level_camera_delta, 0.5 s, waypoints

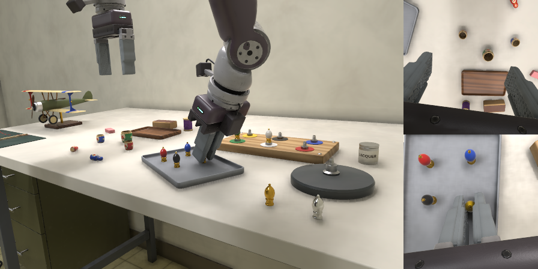R -3 163 582, -32 86 39, 76 -1 65, 12. L -197 -1 738, 0 100 0, -71 0 71, 94. Camera 188, -1 21 98, 100 4 0

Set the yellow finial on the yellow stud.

R502468502500504500488 L500500500500500500500
